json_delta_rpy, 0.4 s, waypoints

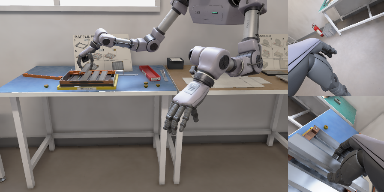R 586 -491 880, 0 0 -100, 87 -50 1, 35, tips 15 21 124, 23 71 125, 5 72 125, -12 42 57, -28 39 52. L 594 425 885, 0 0 -100, -100 0 0, 96, tips 15 12 123, 26 -105 124, 5 -106 125, -16 -106 122, -40 -102 103. Base. Camera 1065 931 1225, -51 -79 -34, -84 54 1

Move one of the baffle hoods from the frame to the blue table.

{"right": {"position": {"x": -86.9, "y": 46.6, "z": -0.3}, "rotation": {"roll": 0.3, "pitch": 0.3, "yaw": 0.1}, "grip": 0.21, "thumb": {"thumb_x": 1.2, "thumb_y": 13.2, "thumb_z": -2.8}, "index": {"index_x": -0.9, "index_y": -7.2, "index_z": -1.6}, "middle": {"middle_x": 0.0, "middle_y": -5.4, "middle_z": -1.0}, "ring": {"ring_x": 0.0, "ring_y": 0.6, "ring_z": -1.3}, "little": {"little_x": 0.1, "little_y": 0.6, "little_z": -1.4}}, "left": {"position": {"x": 0.2, "y": -0.1, "z": 0.1}, "rotation": {"roll": 0.1, "pitch": 0.0, "yaw": 0.0}}}
